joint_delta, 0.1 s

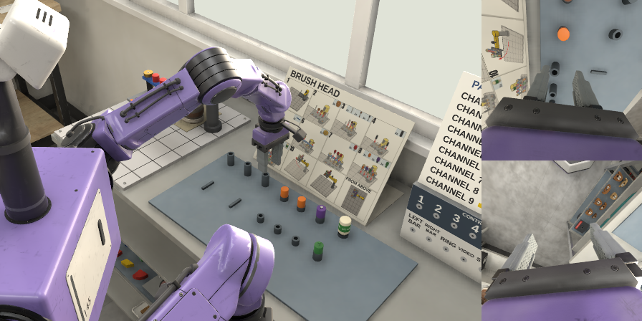R joints 150 52 57 121 -17 -108 93, 380 -189 333, 0 0 -100, 0 100 0, 94. L joints 124 9 -47 89 59 -60 84, 441 559 107, -1 0 -100, -71 -70 1, 42. Torso joints 749. Base. Camera 398 -591 1001, -3 79 -61, 100 3 0

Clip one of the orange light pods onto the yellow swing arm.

R500500500500500500500500 L480497518481504510515500 B500500500
